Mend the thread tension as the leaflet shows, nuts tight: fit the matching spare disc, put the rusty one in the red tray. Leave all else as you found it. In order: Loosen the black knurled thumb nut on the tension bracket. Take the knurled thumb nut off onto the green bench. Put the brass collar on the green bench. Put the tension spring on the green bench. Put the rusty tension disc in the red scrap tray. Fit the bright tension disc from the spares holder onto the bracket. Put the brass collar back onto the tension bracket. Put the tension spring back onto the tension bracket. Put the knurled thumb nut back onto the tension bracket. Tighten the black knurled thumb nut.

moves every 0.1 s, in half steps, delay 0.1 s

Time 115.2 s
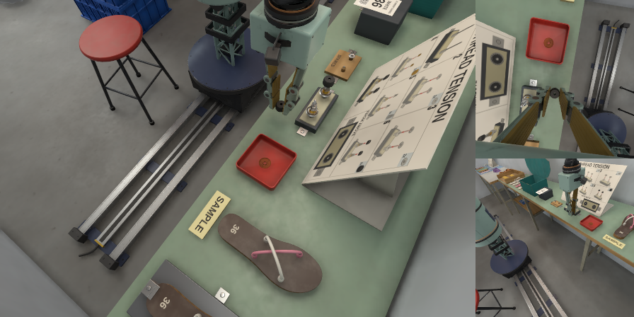C562 R518634361500600499416501554025e505453425

R509444498503464500500
R513442496501464501500
R520446495500464500500
R527452494500464500500
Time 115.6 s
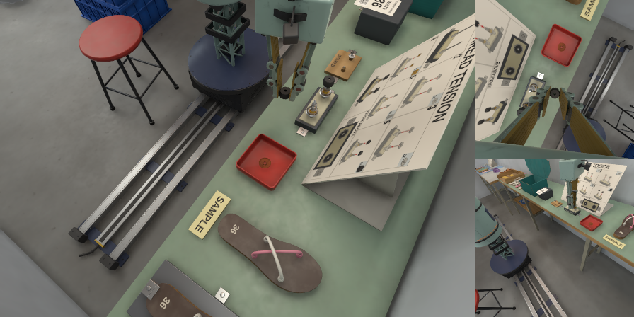C562 R520622360500600499405500530025e505445432

R537466493500464500500
R547478490503464500500
R553494487501464501500
R554510489500466500500
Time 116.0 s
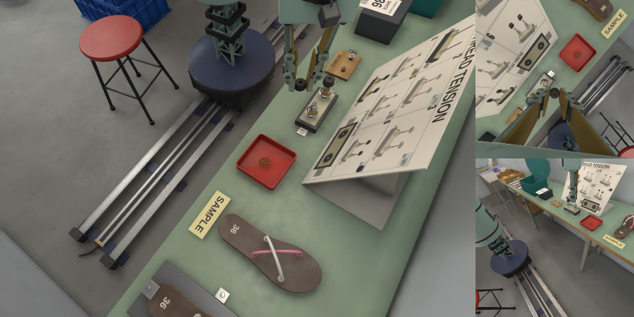C562 R528615359500600500400500504025e508442435

R544526490499478499500
R530538494
R516536497
R504526499
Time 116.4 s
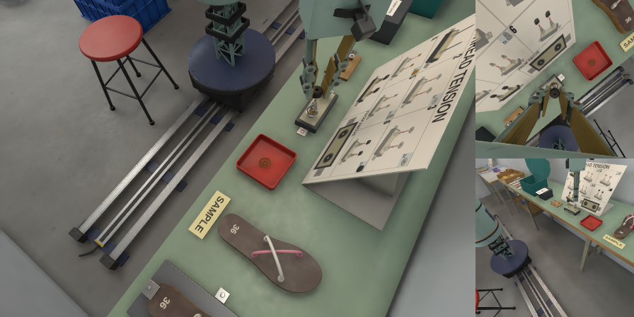C562 R537621357499600501400499490025e515448432

R500518500
R500518500
R500512500
R499508499
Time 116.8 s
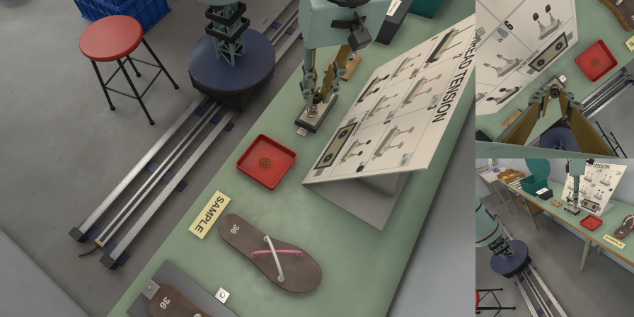C562 R537625357500600500400500491025e516451430

hold
hold
hold
R500504500
R501508501
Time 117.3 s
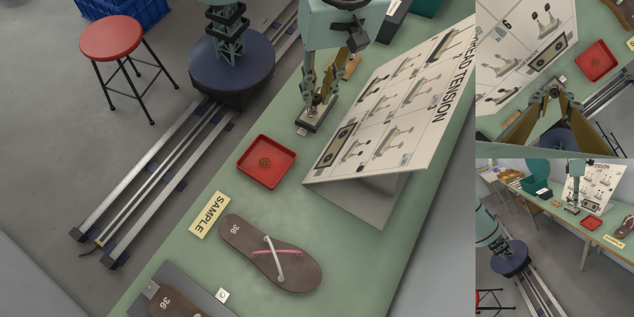C562 R537626357500600500400500491025e516451430

R501508501
R500504503500506500500
R499502501500534500500
R499502501500566500500
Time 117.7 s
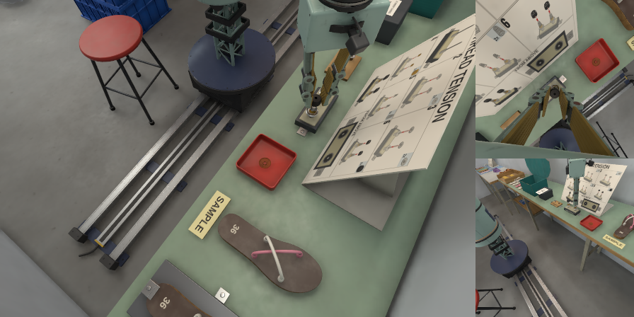C562 R537627357500600500400500492025e516452429

R500502503500582500500
R500502503500584500500
R500502503500584500500
R500502503500584500500
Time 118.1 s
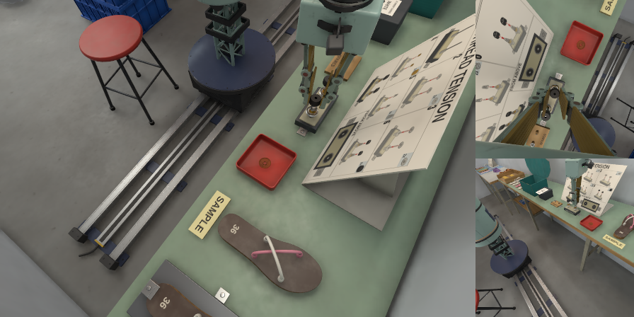C562 R537627357500600500410500545025e516451429

R501502501500584500500
R501502501500584500500
R501502501499584499500
R501502501499584499500
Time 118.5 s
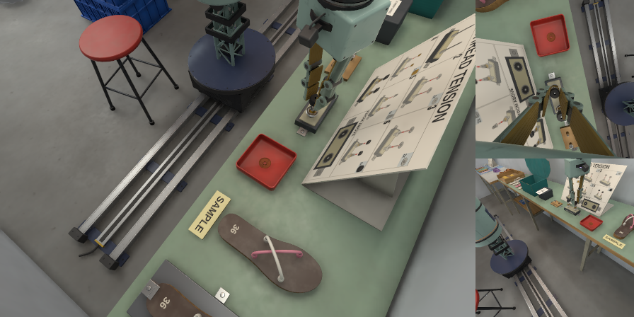C562 R537627357499600500454500589025e516452429

R500502500499584499500
R500502500500584500500
R500502500500584500500
R501502501499584499500
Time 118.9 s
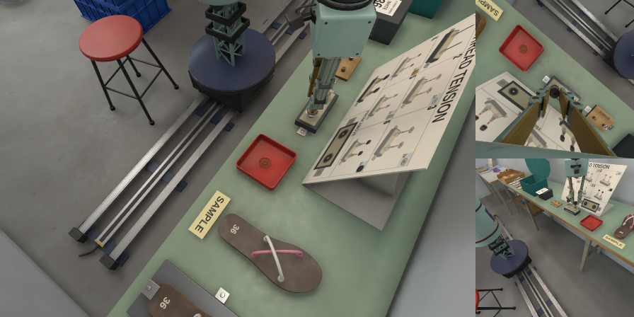C562 R537627357499600500522500598025e516452429

R501502501499584499500
R500502500500584500500
R500502500500584500500
R500502500500584500500
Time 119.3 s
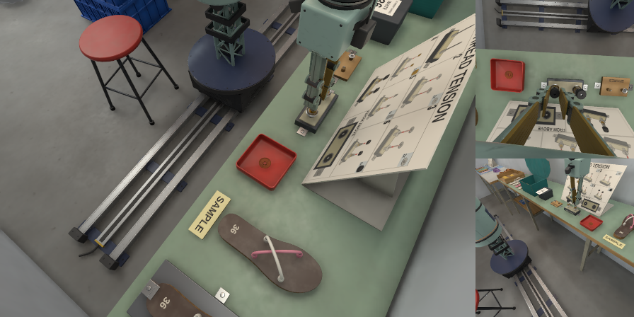C562 R537627357500600500575500566025e516451429

R500502500500584500500
R500502500500584500500
R500502500500582500500
R500502500500584500500
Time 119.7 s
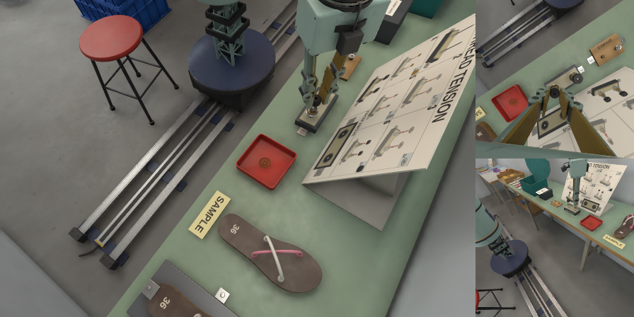C562 R537627357500600500598500518025e516451429

R500502500500584500500
R500502500500584500500
R500502500500582500500
R500502500500584500500
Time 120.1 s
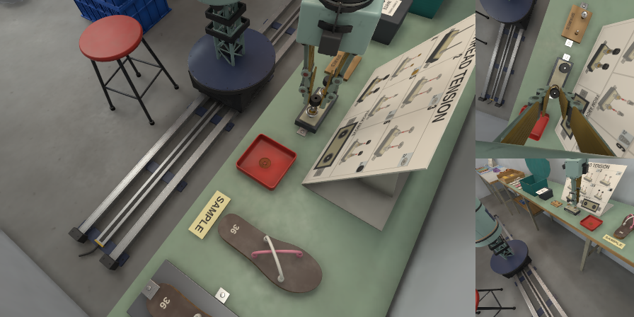C562 R537627357500600500587500450025e516452429

R500502500500584500500
R500502500499584499500
R499502501499584499500
R499502501500584500500
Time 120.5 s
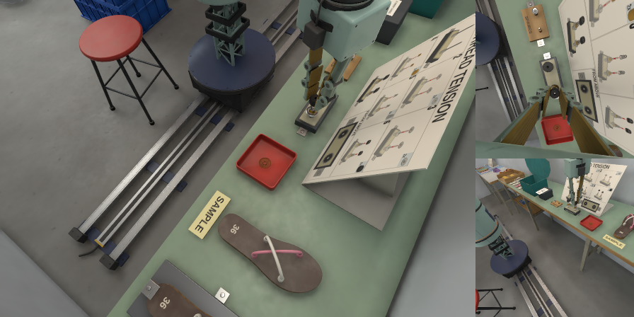C562 R537627357500600500541500409025e516452429

R499502501500582500500
R499502501500584500500
R499502501500584500500
R499502501500584500500
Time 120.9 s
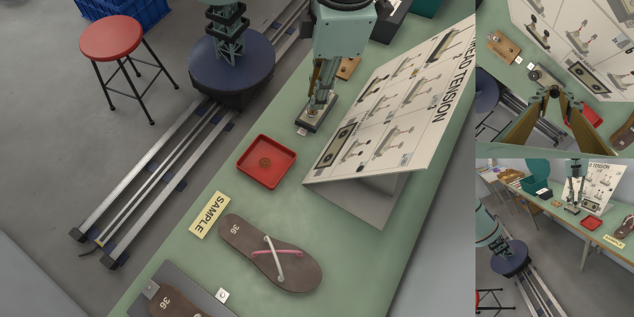C562 R537627357500600500488500401025e516452429

R499502501500584500500
R499502501500584500500
R499502501500582500500
R499502501500572500511
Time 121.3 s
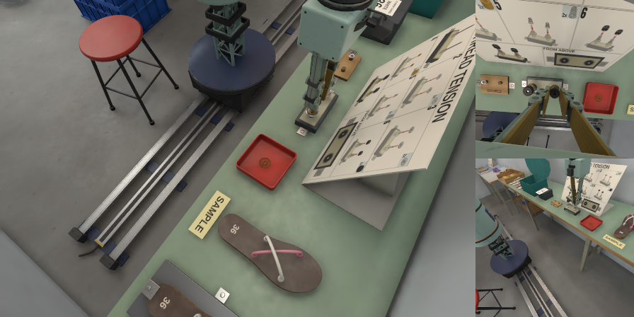C562 R537627357500600500426500432025e516452429

R499502501500542500500
R499502501500514500500
hold
hold
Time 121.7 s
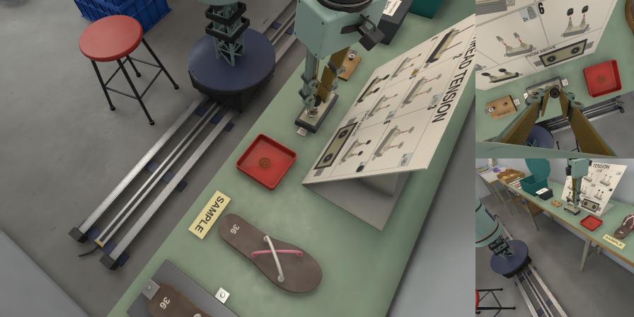C562 R537627357500600500411500454037e515452429

hold
hold
hold
R500498500500466500500
R500500500500432500500
